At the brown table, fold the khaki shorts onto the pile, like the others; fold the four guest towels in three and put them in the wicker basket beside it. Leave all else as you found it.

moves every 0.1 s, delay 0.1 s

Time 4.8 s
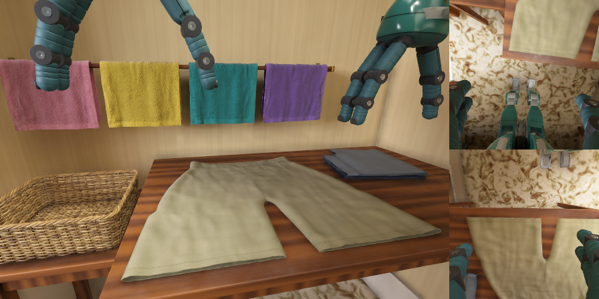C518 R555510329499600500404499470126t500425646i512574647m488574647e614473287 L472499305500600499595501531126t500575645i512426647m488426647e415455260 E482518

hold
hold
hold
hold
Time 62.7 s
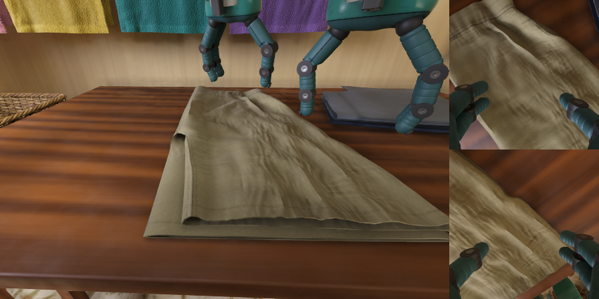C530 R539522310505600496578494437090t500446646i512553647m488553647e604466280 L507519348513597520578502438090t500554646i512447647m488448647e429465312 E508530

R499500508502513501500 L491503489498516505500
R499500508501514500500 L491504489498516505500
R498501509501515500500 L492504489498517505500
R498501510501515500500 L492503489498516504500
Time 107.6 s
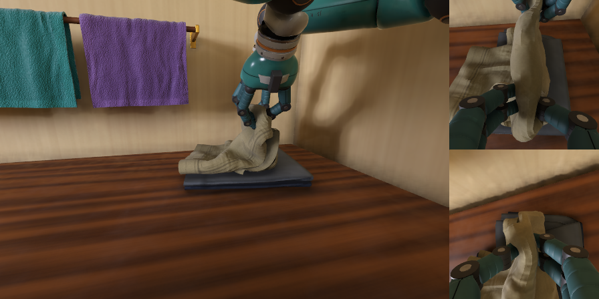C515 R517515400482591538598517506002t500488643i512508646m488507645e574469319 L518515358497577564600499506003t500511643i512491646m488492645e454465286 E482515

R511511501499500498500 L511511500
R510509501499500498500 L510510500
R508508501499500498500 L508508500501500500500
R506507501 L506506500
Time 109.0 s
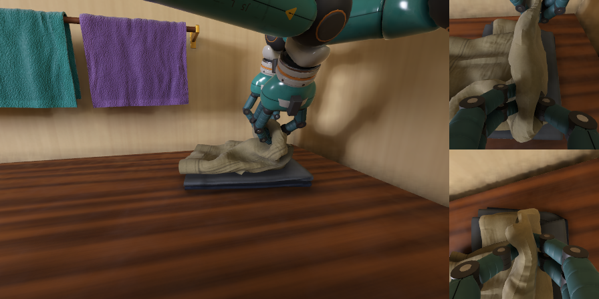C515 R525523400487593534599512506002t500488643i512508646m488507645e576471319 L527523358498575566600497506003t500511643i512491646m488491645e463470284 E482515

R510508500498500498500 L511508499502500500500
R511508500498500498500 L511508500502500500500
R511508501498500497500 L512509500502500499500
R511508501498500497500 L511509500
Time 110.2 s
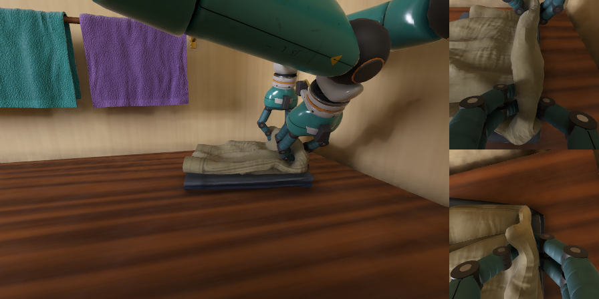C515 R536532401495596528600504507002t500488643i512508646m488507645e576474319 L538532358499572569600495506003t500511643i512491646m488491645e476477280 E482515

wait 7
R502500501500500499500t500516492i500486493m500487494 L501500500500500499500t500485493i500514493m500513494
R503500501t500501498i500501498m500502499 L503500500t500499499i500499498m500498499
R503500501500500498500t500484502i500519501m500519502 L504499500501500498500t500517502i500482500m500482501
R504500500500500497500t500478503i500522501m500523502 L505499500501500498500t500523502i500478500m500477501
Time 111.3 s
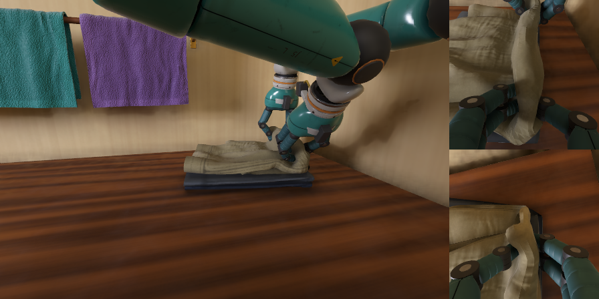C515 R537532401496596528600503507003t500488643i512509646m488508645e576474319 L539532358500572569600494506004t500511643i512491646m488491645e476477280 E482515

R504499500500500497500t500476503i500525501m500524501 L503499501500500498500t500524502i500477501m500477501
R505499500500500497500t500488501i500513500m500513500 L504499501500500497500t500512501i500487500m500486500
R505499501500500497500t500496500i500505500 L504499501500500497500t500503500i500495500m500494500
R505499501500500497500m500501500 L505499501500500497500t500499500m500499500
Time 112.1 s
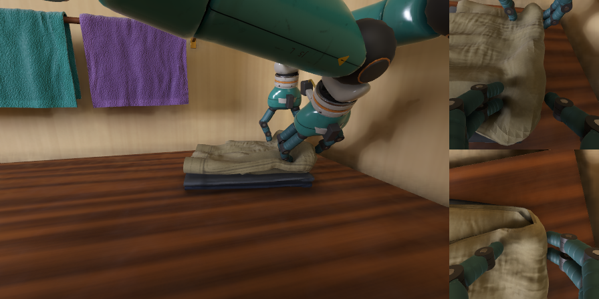C515 R542531401505596528600493506051t500465646i512533647m488534647e575473319 L544531358506571570599486506051t500534645i512467646m488466646e477478279 E482515

R506498500500500498500 L506498500500500497500m500502500
R506498500500500498500 L506498500500500497500
R505498500 L505498500501500497500
R506498500501500499500 L505498500501500497500
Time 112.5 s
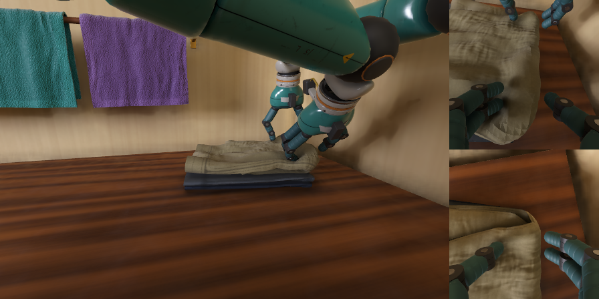C515 R544530401507596528599490506051t500466646i512533647m488534647e575472319 L546531358508571570598483506051t500534645i512467646m488466646e479478278 E482515

R506497500 L505497500501500497500
R506495500501500500500 L506495500502500497500
R505493499502500500500 L505493499502500497500
R504492499502500500500 L504492499502500498500m500502500
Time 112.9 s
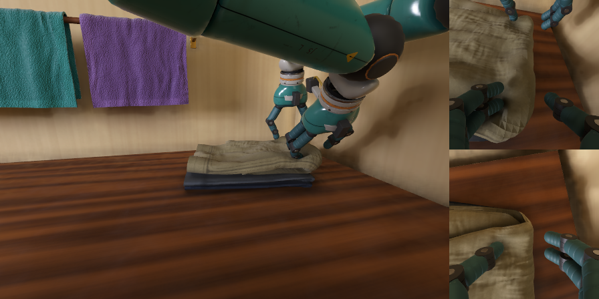C515 R547529401508595529599490506051t500466646i512533647m488534647e578471319 L549529358511569571597478506051t500534645i512467646m488467646e479477278 E482515

R502491499 L503491499
R500489499501500500500 L501489499501499499500m500501500
R499486499 L498486499m500499500
R497483498 L497484498m500499500
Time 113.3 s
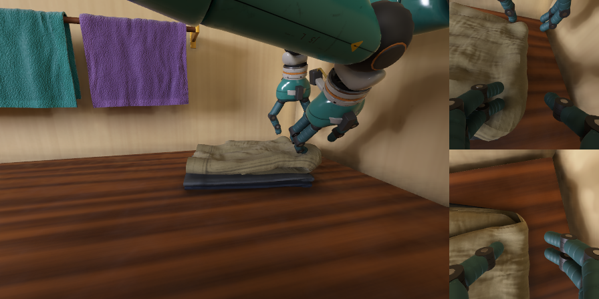C515 R548525401508595531599489506051t500466646i512533647m488534647e581469318 L550525358512567573597476506050t500534645i512467646m488468646e478476279 E482515

R495482497 L496482498
R494482498 L497482498
R495485498 L497484498
R496488499 L497488498
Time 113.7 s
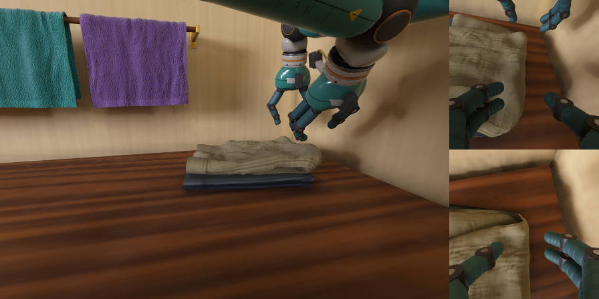C515 R546517400509595532599489506051t500466646i512533647m488534647e580466318 L548517357512567573597475506050t500534645i512467646m488467646e475471281 E482515

R498494499
hold
L501500500
hold
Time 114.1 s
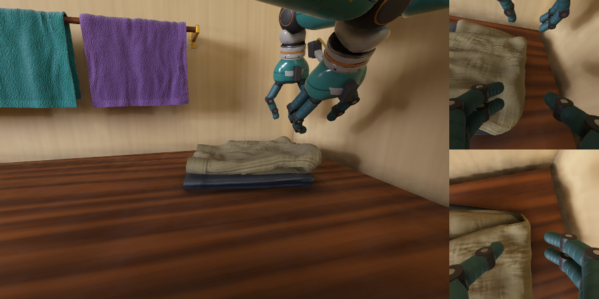C515 R545514400508595531599489506051t500466646i512533647m488534647e580464318 L548514357512567573597475506050t500534645i512467646m488467646e474469281 E482515

hold
B500504499
B500510498
R499499500 B501516497
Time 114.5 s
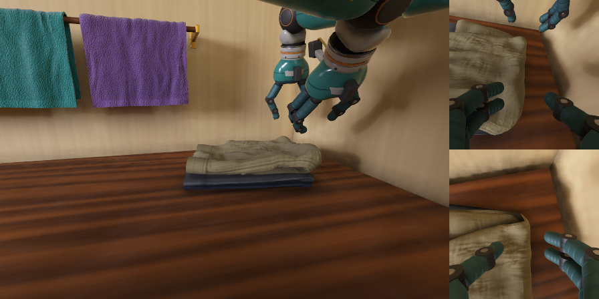C515 R545514400508595531599489506051t500466646i512533647m488534647e580464318 L548514357512567573597476506050t500534645i512467646m488467646e473469281 E482515

B501522496
B501528494
B501532493
B502533493
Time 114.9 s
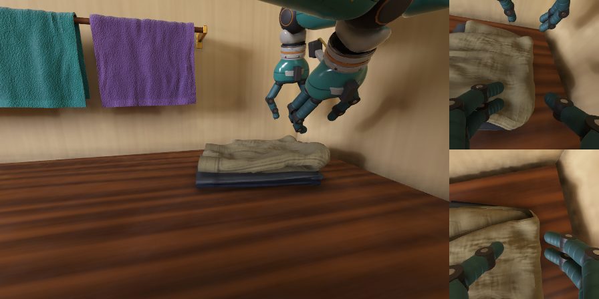C515 R545514400508595531599489506051t500466646i512533647m488534647e578464317 L548514357512567573597476506050t500534645i512467646m488467646e472469281 E482515

L499500500 B502534493
B502534493
B501532493
B501528494
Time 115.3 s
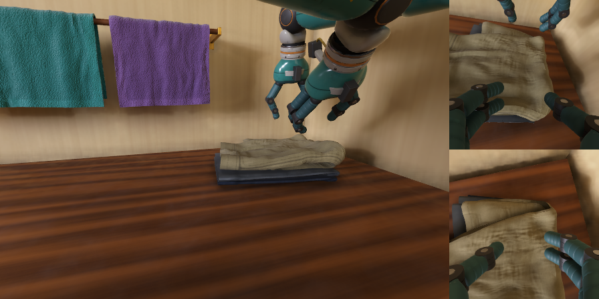C515 R545514400509595531599489506051t500466646i512533647m488534647e580464318 L548514357512567573597475506050t500534645i512467646m488467646e474469281 E482515

B501524495
B501519496
B501512497
B500505499
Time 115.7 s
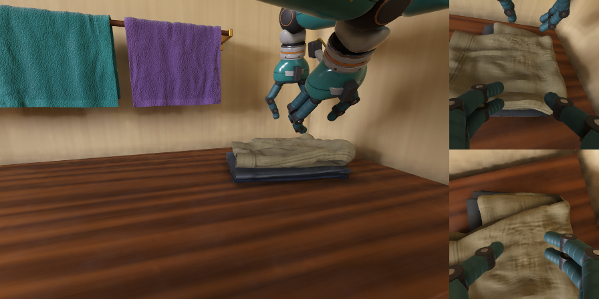C515 R545514400509595531599489506051t500466646i512533647m488534647e580464318 L548514357512567573597475506050t500534645i512467646m488467646e474469281 E482515

hold
hold
hold
hold
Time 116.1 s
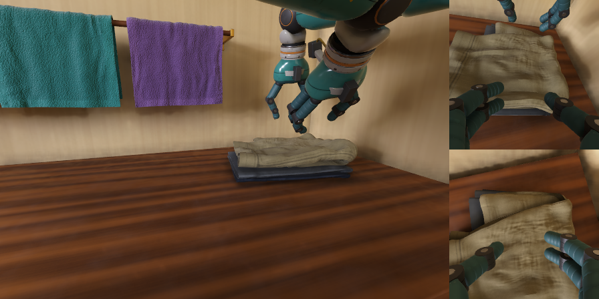C515 R545514400509595531599489506051t500466646i512533647m488534647e580464318 L548514357512567573597475506050t500534645i512467646m488467646e473469281 E482515

hold
hold
E501499
E513487
E534464
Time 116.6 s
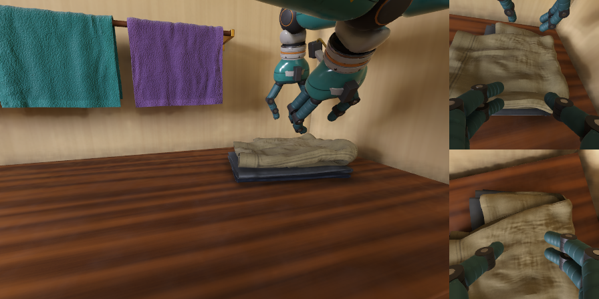C515 R546514400509595531599489505051t500466646i512533647m488534647e580464318 L548514357513567573597475506050t500534645i512467646m488467646e474469281 E482515

E553444
E555441
E538458
hold
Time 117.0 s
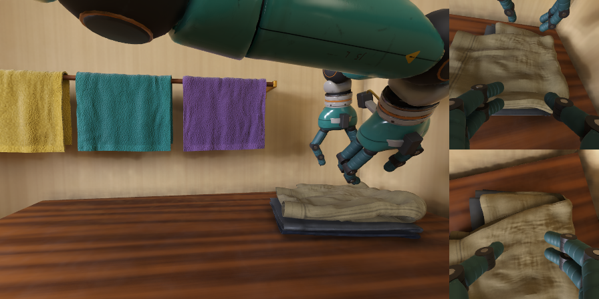C504 R574518390514595529599489489051t500466646i512533647m488534647e594469303 L570519347525567570596475489050t500534645i512467646m488467646e484474285 E492504

hold
hold
hold
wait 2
R497500500502500502500t500495500i500505500m500505500 L493500502500499498500t500505500i500495500m500494500
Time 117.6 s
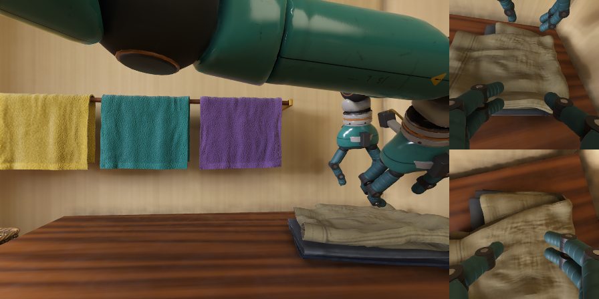C500 R585520385516595528598489482051t500466646i512533647m488534647e599470297 L577520343529567568595475483050t500534645i512467646m488467646e487475287 E496500

R494499500505501503500t500487500i500513500m500513500 L485499504501498497500t500514500i500486500m500486500
R492498500506501505500t500486500i500514500m500513500 L478499506501497496500t500514500i500486500m500486500
R491498500507501506500m500510500 L475499506501497494500i500490500
R489497500508501507500 L471499506500497494500
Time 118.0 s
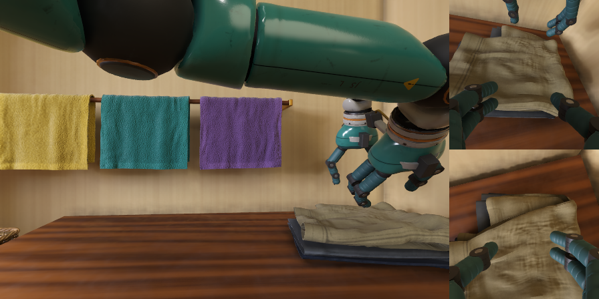C500 R583519385512593534598494481070t500456646i512543647m488543647e602471296 L572520344530565570595472485071t500545646i512457647m488457647e481475291 E496500

R488497500508501507500 L468499507500496494500
R487497500508500508500 L466498508501496493500
R486498500509500509500 L464499509501496492500
R486498500509500510500 L462499509501496492500
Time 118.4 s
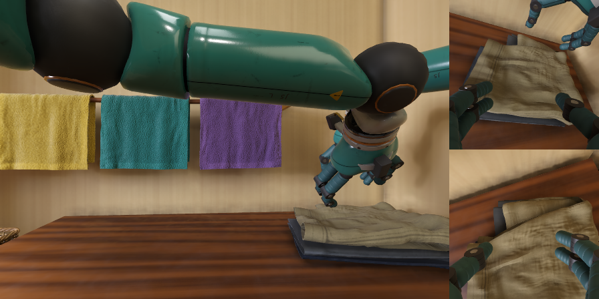C500 R577518386503589545598507480079t500451646i512547647m488547647e608472292 L558519347533561572592462490079t500549645i512453646m488453647e465477298 E496500

R485497501509500511500 L462498509501496492500
R485497501509500511500 L461498510501497492500
R485498500509499511500 L461498511501497491500
R485498500509499512500 L461498511501497491500
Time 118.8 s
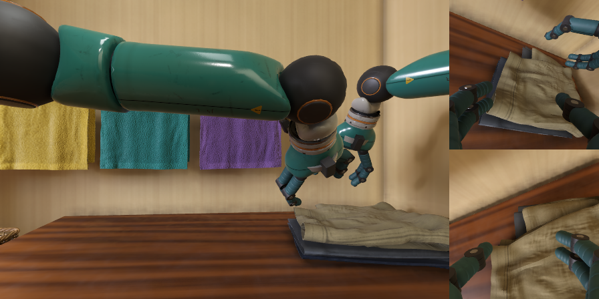C500 R571516386490582557595525482079t500451646i512547647m488547647e613474287 L542518351536556575587451494079t500549645i512453646m488453646e447480301 E496500

R484497501509499512500 L463498511501497491500
R485497501509498512500 L464498512501497492500e462506495
R486498501508498511500 L466498512501498492500e464505493
R487498501508498511500 L469498512502498492500e468507492
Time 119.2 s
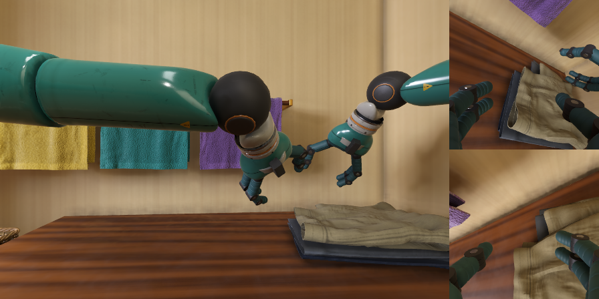C500 R564515386475570566589543488079t500451646i512547647m488547647e617477283 L526517357540549577580440497079t500549645i512453646m488453646e429483300 E496500

R487498501508498511500 L472499512502498492500e472508492
R488500501507498510500 L476499511502499492500
R489499502507498509500 L480498512502499493500
R489498503507498509500 L483498513503500493500
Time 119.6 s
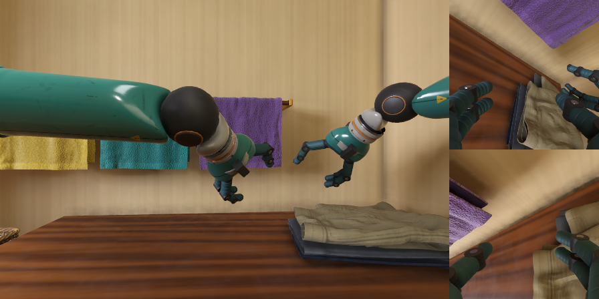C500 R558514387463558573581558496079t500451646i512547647m488547647e620480281 L513516362543542580572431497079t500549645i512453646m488453646e416487296 E496500

R490500502506498509500 L488498512503501493500e488530489
R492500502506498508500 L492498510504501494500e498560483
R493500502506498506500 L492498509504500495500e509576476
R494500502505498506500 L488499511504499495500e517573473
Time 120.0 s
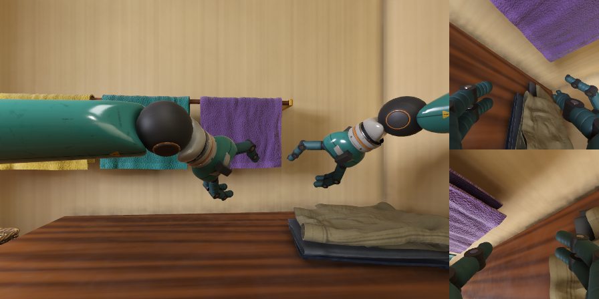C500 R553513388454545577573568504079t500451646i512547647m488547647e620484280 L508515367548534581565424493079t500549645i512453646m488453646e411500291 E496500

R493499503506498507500 L486499513505499495500e520561473
R491501503507498508500 L485501515506500494500e513539479
R490500504508497509500 L486499516507501493500e502518487
R489500504508496509500 L487498516508501493500
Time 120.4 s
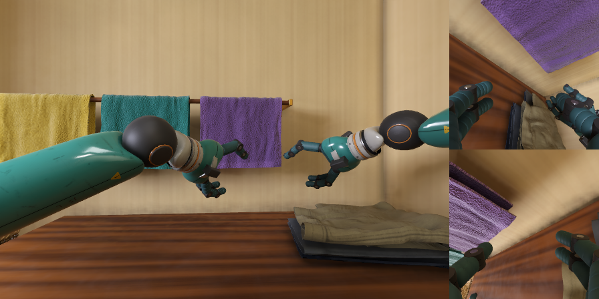C500 R551513389449535578567573511079t500451646i512547647m488547647e620488280 L503515371550527582560421490079t500549645i512453646m488453646e417525281 E496500

R489500503507496507500e495487509 L489500513507501495500
R494498503506497506500e495473510 L492499511505502496500e500505496
R498498503505498506500e495477508 L493499510505502496500e502505496
R496500503505498506500 L493499511505502496500e502505497
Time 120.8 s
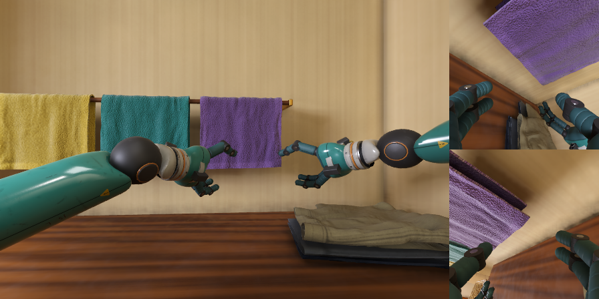C500 R546512391441518578556579524079t500451646i512547647m488547647e618484282 L498514378554514583552417480079t500549645i512453646m488453646e416528279 E496500

R493500504506496506500 L492498513506502496500e502503499
R492501504507496507500 L490499515507503495500
R491499504507496507500 L490499514507503496500e498495502
R492501504506496506500 L492499513507503497500e497493504
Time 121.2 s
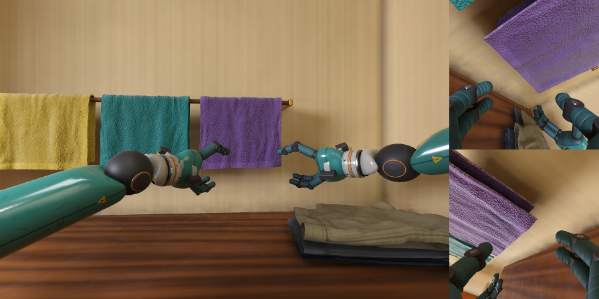C500 R543511392436505577547582534079t500451646i512547647m488547647e615483286 L494513384557502582546416470079t500549645i512453646m488453646e416528278 E496500

R493499504506495505500 L493499512506503497500
R494501503505496505500 L492500512505502497500
R495499503504497504500 L493498510505502497500
R495501502503497503500 L495500508504502498500
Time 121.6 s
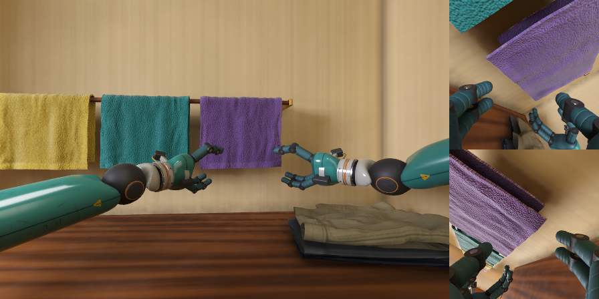C500 R540511394431493572537582544079t500451646i512547647m488547647e611486289 L491513389560492579541417461079t500549645i512453646m488453646e414523281 E496500

R496499501503497503500 L495499507503502499500
R497500501502498502500 L497500504
L499500502
R500500500
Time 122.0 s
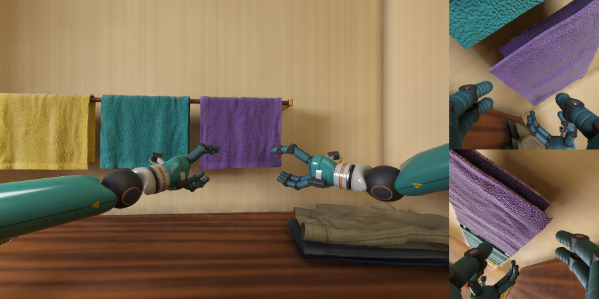C500 R538511395429487569532582548079t500451646i512547647m488547647e608488291 L489512392562487577538418456079t500549645i512453646m488453646e413518284 E496500

hold
hold
R500500502 L500500501
R500500505 L499500503
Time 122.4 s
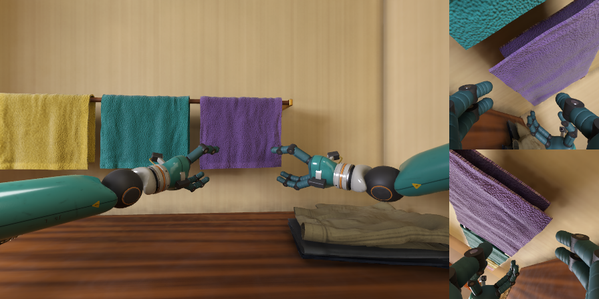C500 R538511395429487569532581548079t500451646i512547647m488547647e608488291 L489512392562487577538418456079t500549645i512453646m488453646e413518284 E496500

R499500508 L499500506
R499500510 L499500508
R499499511 L500500509500501500500
R499500512 L499499510
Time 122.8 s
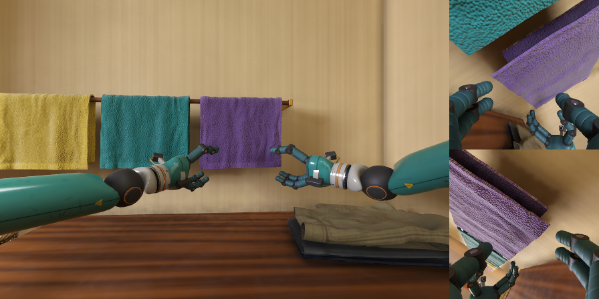C500 R538511398429487569532581548079t500451646i512547647m488547647e605489293 L489512395562487577538418456079t500549645i512453646m488453646e414516286 E496500

R499501513 L499500511
R498500513 L499501511
R499499512 L500500510
R499500511 L499500509
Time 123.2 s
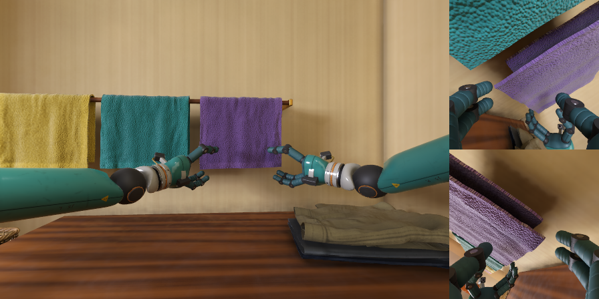C500 R537511403429487569532581548079t500451646i512547647m488547647e599489297 L488512399563487577537418456079t500549645i512453646m488453646e416511289 E496500

R499499510 L499500507
R499500507 L499499506501500500500
R500500504
hold
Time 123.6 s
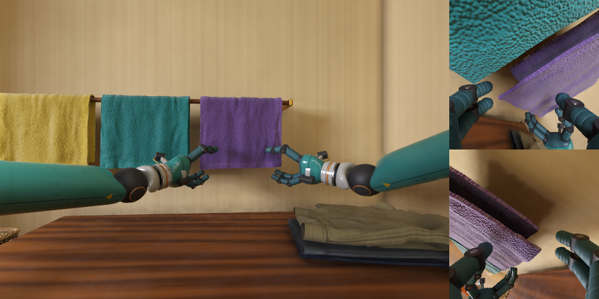C500 R537511407429487569532582548079t500451646i512547647m488547647e594490299 L488512403563487577537419455079t500549645i512453646m488453646e418508291 E496500

hold
hold
Rt500506500i500495500m500496500 Lt500494500i500505500m500505500
Rt500513500i500488500m500489500 Lt500487500i500512500m500512500
R500499500m500488500 L501499501i500512500m500512500
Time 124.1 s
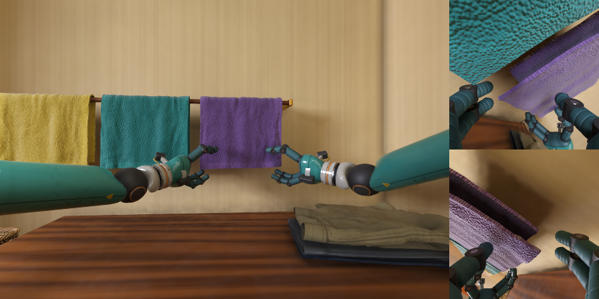C500 R537511408429487569532582548075t500454646i512545647m488546647e594490299 L488512402563487577537419455075t500546645i512455646m488455646e419507292 E496500

Rt500510500i500488500m500488500 L501499501499500500500t500489500i500512500m500512500
R500498501t500502499i500498499m500498499 L500498500t500497500i500503500m500503500
Rt500511498i500491499m500491499 Lt500488498i500509499m500509499
R499499500t500502500i500498500m500498500 L500499500t500498500i500501500m500501500
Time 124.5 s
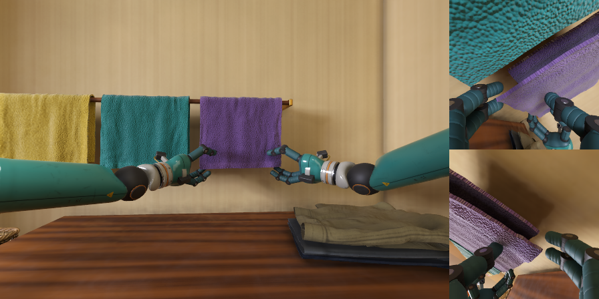C500 R537510408429487569532582548053t500465646i512534647m488535647e594490299 L488512403563487577537418456052t500535646i512466647m488466647e419507292 E496500

R499499500t500511498i500491499m500491499 L500499501t500489498i500509499m500509499
R500498500t500499500i500499500m500499500 L501498501t500502501i500500501m500500501
R500498500t500499500
hold
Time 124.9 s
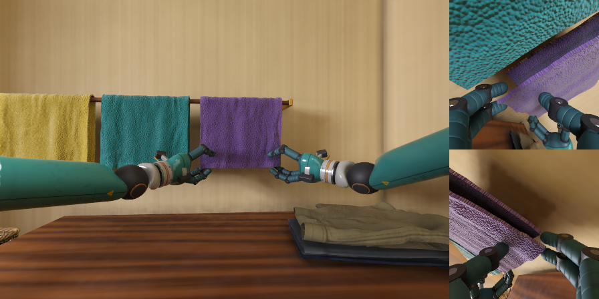C500 R537510408429487569532582548040t500472644i512528646m488529646e594489299 L488511403563487577537418456040t500528645i512471646m488471646e419507292 E496500

R500499500t500498501 L500499500i500499500m500499500
hold
hold
hold
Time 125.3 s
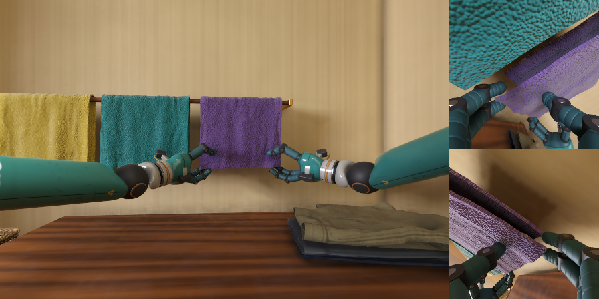C500 R537509408429487569532582548044t500469645i512530646m488530646e594489299 L488511403563487577537418456044t500531646i512470647m488470647e419506292 E496500

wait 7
R500500499t500505500i500496500m500496500 L500500499t500495500i500505500m500505500
hold
R500500498t500505500i500496500m500496500 L500500499500499500500t500495500i500505500m500505500
R500500497t500505500i500496500m500496500 Lt500495500i500505500m500505500
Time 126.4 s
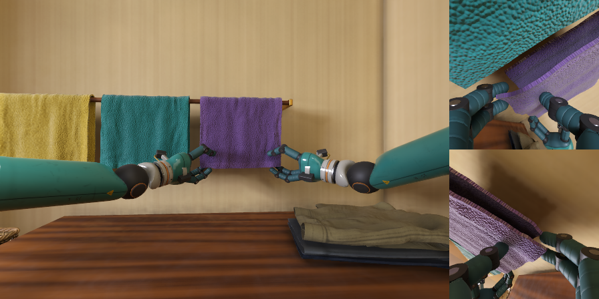C500 R537509407429487569532582548038t500472645i512527646m488527646e595489299 L488511403563487577537418456037t500527646i512474647m488473647e418507292 E496500

R500500497t500505500i500496500m500496500 L500499499t500495500i500505500m500505500
R500500497t500505500i500496500m500496500 L500499498t500495500i500505500m500505500
R500500497t500505500i500496500m500496500 L500499498t500495500i500505500m500506500
R501500497t500505500i500496500m500496500 Lt500495500i500505500m500506500
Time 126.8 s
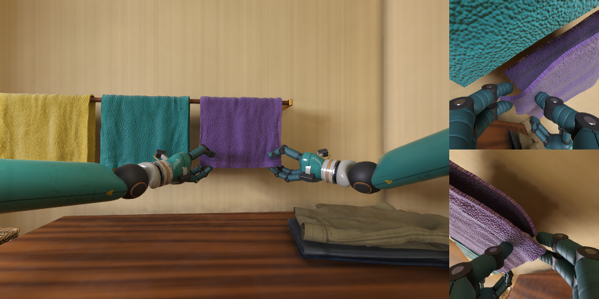C500 R537509406429487569532582548028t500478645i512522646m488523646e596489298 L488511402562487577538418456026t500521646i512479647m488479647e418508291 E496500

R501500497t500505500i500496500m500496500 L500500499t500495500i500505500m500506500
R500500497t500505500i500496500m500496500 L500500498t500495500i500505500m500506500
R500500498t500505500i500496500m500496500 Lt500495500i500505500m500506500
R500500498t500505500i500496500m500496500 L500500498t500495500i500505500m500506500
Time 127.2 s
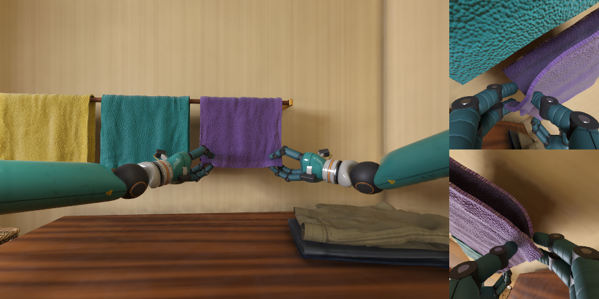C500 R537509405429487569532581548018t500483645i512519646m488519646e598488298 L488510401562487577538418456015t500516646i512484647m488485647e417508291 E496500

R500500498t500505500i500496500m500496500 Lt500495500i500506500m500506500
R500500498t500505500i500496500m500496500 L500500498t500495500i500506500m500506500
R500500498t500505500i500496500m500496500 L500500498t500495500i500506500m500507500
R500500498t500505500i500496500m500496500 L500500498t500494500i500506500m500507499
